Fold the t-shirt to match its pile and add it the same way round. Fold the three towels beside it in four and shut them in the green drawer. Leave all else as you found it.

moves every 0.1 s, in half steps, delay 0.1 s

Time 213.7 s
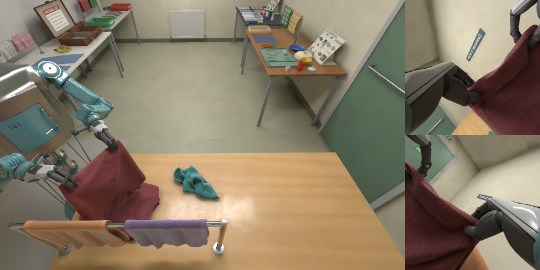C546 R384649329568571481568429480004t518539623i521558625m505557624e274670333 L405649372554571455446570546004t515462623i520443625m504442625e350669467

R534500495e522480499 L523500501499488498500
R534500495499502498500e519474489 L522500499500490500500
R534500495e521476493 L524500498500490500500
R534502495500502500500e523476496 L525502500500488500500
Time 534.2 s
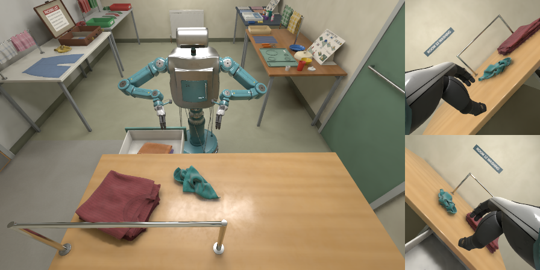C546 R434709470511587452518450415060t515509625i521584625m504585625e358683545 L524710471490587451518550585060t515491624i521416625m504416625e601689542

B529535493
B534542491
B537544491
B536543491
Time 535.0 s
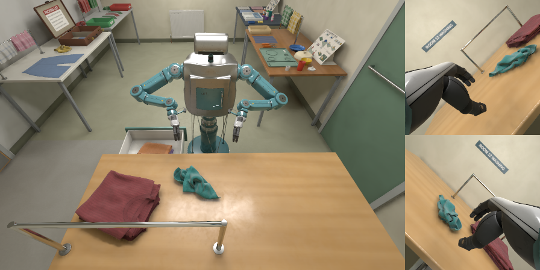C546 R460710445508587451515451414060t515509625i521584625m504585625e387683524 L550710441488587452522550584060t515491624i521416625m504416625e630689510

B506503499
B513501498
B527504495
B541507493
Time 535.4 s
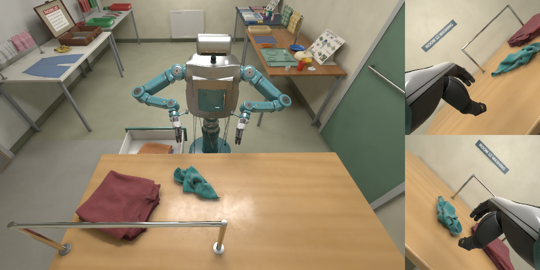C546 R462709440508587451514450414060t515509625i521584625m504585625e390683517 L551709436488586451523550583060t515491624i521416625m504416625e633689499

B551508492
B556509491
B556509491
B552509492
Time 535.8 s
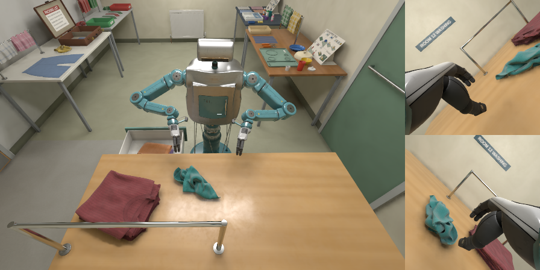C546 R461710420507587451512450414060t515509625i521584625m504585625e391683502 L551710414487587452524550583060t515491624i521416625m504416625e633689480

B544507493
B531505494
B517503497
hold
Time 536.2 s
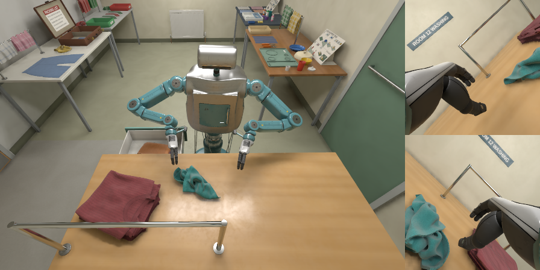C546 R460710401506587451510451413060t515509625i521584625m504585625e392683485 L550710393485587452526550583060t515491624i521416625m504416625e634689457

hold
hold
hold
hold
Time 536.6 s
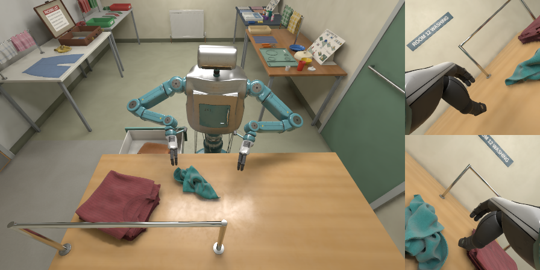C546 R460709401506587451510450414060t515509625i521584625m504585625e392683484 L550710393485587452526550582060t515491624i521416625m504416625e634689456

hold
hold
L499504494498504500500t500499500i500501500
L499510486498510502500
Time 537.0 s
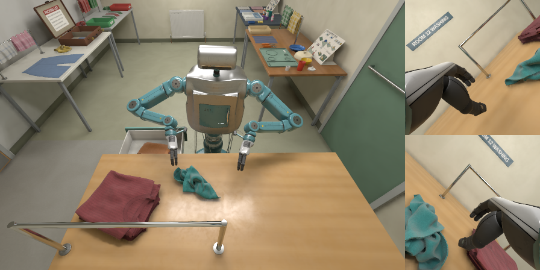C546 R460710401506587451510450414060t515509625i521584625m504585625e392683484 L550710392485586452527550582060t515491624i521416625m504416625e634689456

L498514480496516502500t500495500i500503500m500501500
L498516476494522503500t500498500m500502500
L495520472494524505500t500497500i500503500
L493520471494526505500t500492500i500506500m500504500
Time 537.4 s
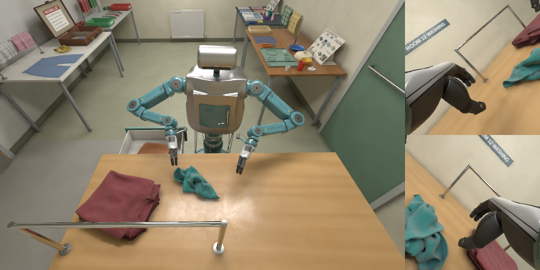C546 R460710401506587451510450414060t515509625i521584625m504585625e392683484 L548714387476584452538554575055t515488624i521419625m504417625e637687458

L491522471492528505500t500499500i500501500m500501500
L491520473492528505500t500495500i500503500m500502500
L489522475492526505500t500502500i500499500m500502500
L487522475493526507500t500499500i500501500m500503500
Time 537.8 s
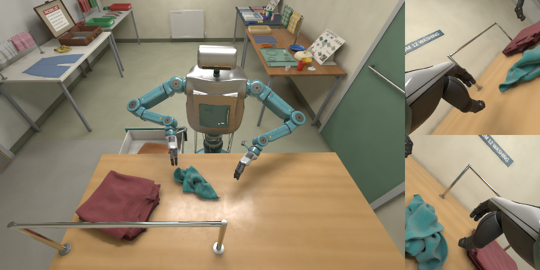C546 R460710401506587451510450414060t515509625i521584625m504585625e392683484 L546718381464581454550559563048t515483625i521422625m504420625e637686457

L484520477495528507500t500498500i500502500m500501500
L484520479496528504500t500493499i500505500m500501500
L482520478496528504500t500499500i500501500
L480520478497528506500t500496500i500503500m500503500
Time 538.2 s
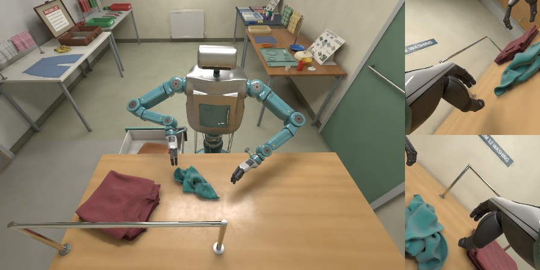C546 R460710401505587451510450414060t515509625i521584625m504585625e392683484 L543722377453578459558563552043t515480624i521425625m504421625e635685454

L478520478497528506500t500502500i500499500
L474520480496528504500t500501500i500501500
L472520481498528504500t500501500m500502500
L472520483498526504500t500499500i500502500m500502500
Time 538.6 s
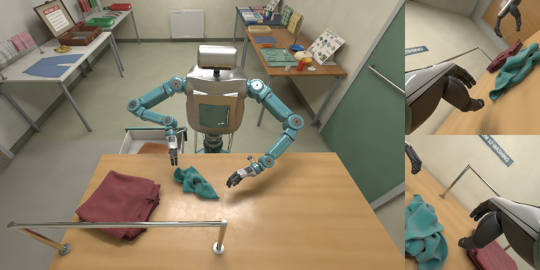C546 R460710401505587451510450414060t515509625i521584625m504585625e392683484 L537726372442575468565566537042t515481624i521425625m504424625e629682444

L470520485496526504500t500497500m500501500
L469522487496526504500t500498500m500502500
L467522489498524504500t500497500i500502500m500501500
L467522491500518502500t500494499i500504499m500503499
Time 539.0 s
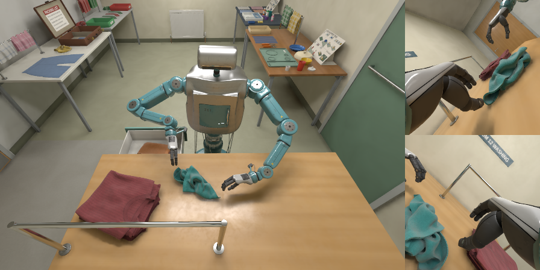C546 R460710401505587451510451414060t515509625i521584625m504585625e392683484 L530731370434572479569569522038t515479624i521427625m504426625e618683436

L467520493500514502500t500499500i500501500m499500500
L469518493498510502500t500502500i500499500m500501500
L473516495498508502500
L480512498500506500500
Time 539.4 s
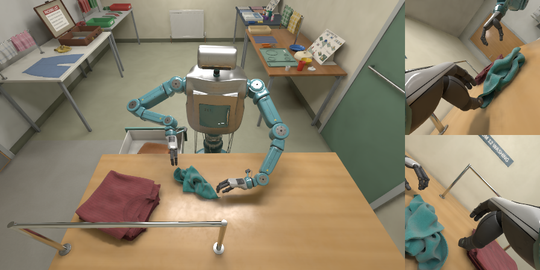C546 R460710401505587451510451414060t515509625i521584625m504585625e392683484 L523735368431571485569571515035t515478624i521428625m504427625e606686431

L490506499
hold
hold
hold
L498502498500502502500
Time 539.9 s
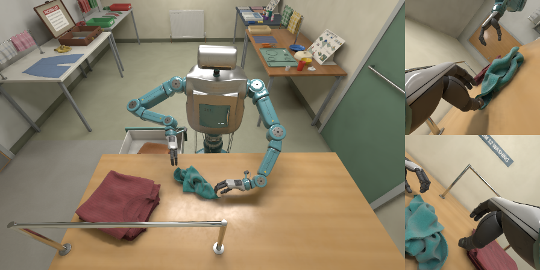C546 R460710401506587451510450414060t515509625i521584625m504585625e392683484 L521736368431571487570571513037t515479624i521427625m504428625e601687430

L494504497
L489508495500502502500
L487508493498504502500
L485508493
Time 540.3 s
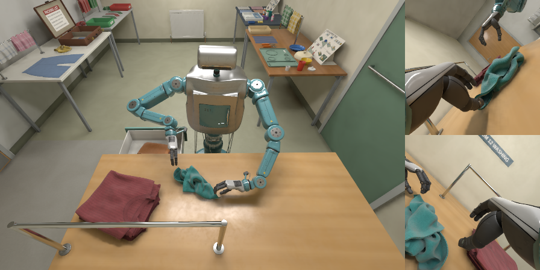C546 R460710401506587451510451414060t515509625i521584625m504585625e392683484 L520737367429570488569572512037t515479624i521427625m504428625e596689429

L483506494500504500500
L483504496
L481502496500502500500m500499500
L481504496t500496500i500502500m500501500
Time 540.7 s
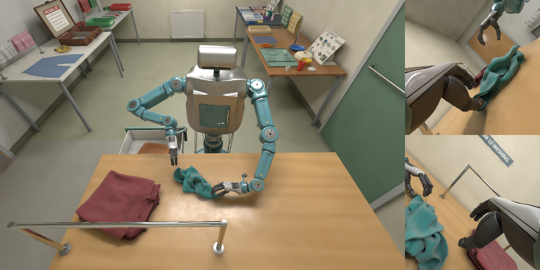C546 R460710401505587451510451414060t515509625i521584625m504585625e392683484 L517738366429570489569572510037t515479624i521427625m504428625e591689428

L481504496500502500500t500498500i500501500
L482504498t500497500i500501500m500501500
L484502498t500493499i500504500m500503500
L488502497t500499500i501500500m500500501
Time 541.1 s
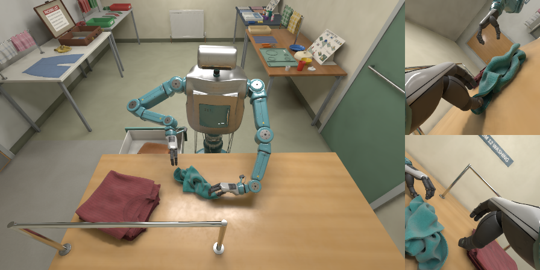C546 R460710401506587451510451414060t515509625i521584625m504585625e392683484 L513739366429569490569572509033t515477624i521429625m504428625e584690427

L492502497t500496500i500503500m500501500
L494502499t500504501i500499500
hold
hold
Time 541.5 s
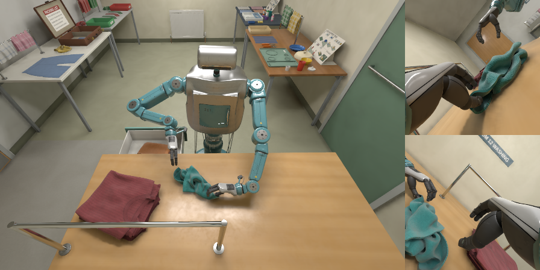C546 R460710401506587451510450414060t515509625i521584625m504585625e392683484 L510739365429569490569572509029t515474624i521431625m504430625e580691427

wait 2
Lt500498499
L498502500t500493499i500503500m500501500
Lt500497500i500501500
L498504502t500496500i500504500m500504500
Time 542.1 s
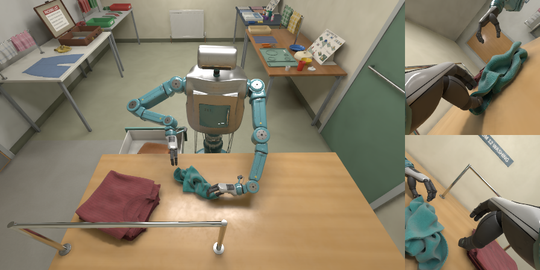C546 R460710401506587451510450414060t515509625i521584625m504585625e392683484 L510740365429569490569572509028t515473624i521431625m504430625e580691427

Lt500497500i500504500m500504500
L500502500t500496500i500504500m500504500
L502502500i500504500m500504500
Lt500497500i500504500m500504500
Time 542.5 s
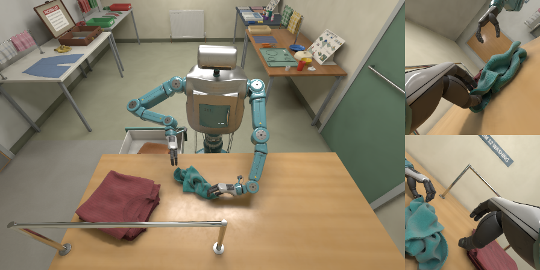C546 R460710401506587451510450414060t515509625i521584625m504585625e392683484 L510740365429569490569572509019t515469624i521436625m504435625e579691428

Li500504500m500504500
Lt500497499i500502499m500501500
Lt501490497i500506498m500503499
Lt499500500i500501500m499500500
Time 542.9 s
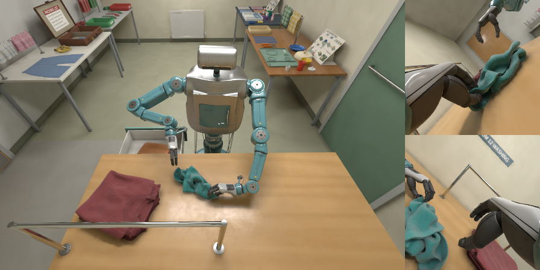C546 R460710401506587451510450414060t515509625i521584625m504585625e392683484 L511740365429569490569572509013t516467624i521439625m504438625e579691428

Lt500496499i500503500m500502500
Lt499503502i500498502m500502501
Lt500502500i500499500m500500501
Lt500494499i500504499m500502499
Lt500499501i500502500m500502500
